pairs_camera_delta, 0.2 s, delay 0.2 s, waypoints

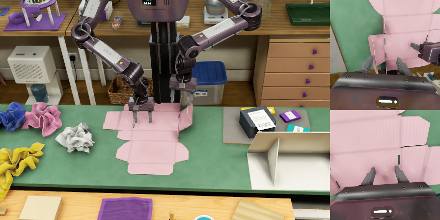R -100 46 1785, 5 76 65, -100 -1 8, 56. L 72 -40 1704, -6 76 65, -97 -19 14, 68. Base. Camera 1203, -5 -76 -65

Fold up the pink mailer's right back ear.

R: position x=-24 y=+3 z=-23 rotation rx=+0.0 ry=+0.8 rz=-0.1 grip=+1 | L: position x=-47 y=+10 z=-11 rotation rx=-0.4 ry=+14.1 rz=+7.7 | base forward=+0 left=+0 turn_left=+0.0
